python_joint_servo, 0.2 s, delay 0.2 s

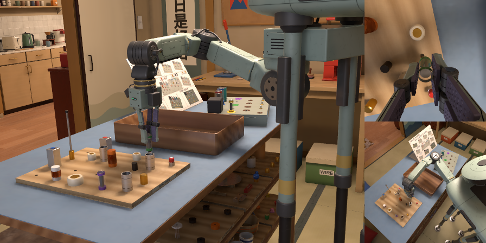R joints 1 108 -82 117 -70 89 109, 439 364 93, 0 0 -100, 13 -99 0, 17. Torso joints 617. Base. Camera -557 1004 439, 77 -59 -25, -62 -78 -4
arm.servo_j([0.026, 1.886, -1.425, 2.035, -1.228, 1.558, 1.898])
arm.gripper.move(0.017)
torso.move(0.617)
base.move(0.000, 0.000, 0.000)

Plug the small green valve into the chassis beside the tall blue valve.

arm.servo_j([0.268, 1.891, -1.279, 2.129, -1.147, 1.640, 1.822])
arm.gripper.move(0.000)
torso.move(0.618)
